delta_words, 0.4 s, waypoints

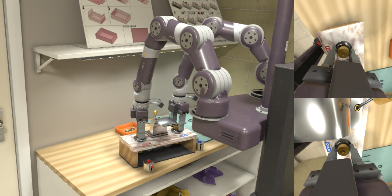R 169 562 1414, 0 100 0, -60 0 80, 44. L -5 563 1308, 1 100 -1, -15 1 99, 45. Base. Camera 686, 1 29 96, 100 -4 0

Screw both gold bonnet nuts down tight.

R right 0 ccw 48 L left 1 near 1 ccw 48 B500500500
